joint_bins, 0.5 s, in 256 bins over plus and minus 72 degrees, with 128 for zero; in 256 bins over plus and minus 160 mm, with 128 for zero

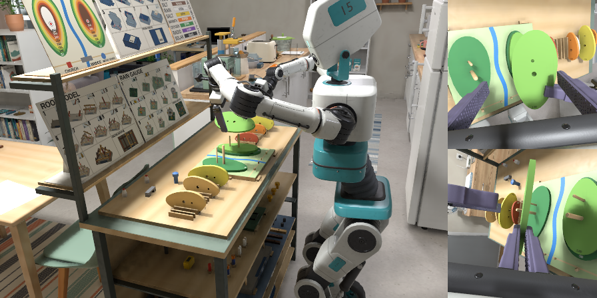R joints 121 64 -112 128 115 -32 66, 431 -64 1063, 32 76 -57, -4 -59 -81, 9. L joints 113 29 -94 84 -53 76 -128, 482 11 1087, -3 -49 -87, -5 -87 49, 126. Torso joints 326. Base. Camera 8 1482 1574, 30 -88 -38, -95 -31 -4

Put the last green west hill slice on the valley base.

123 123 128 129 125 141 133 0 128 128 128 128 128 128 128 250 128 128 128 128
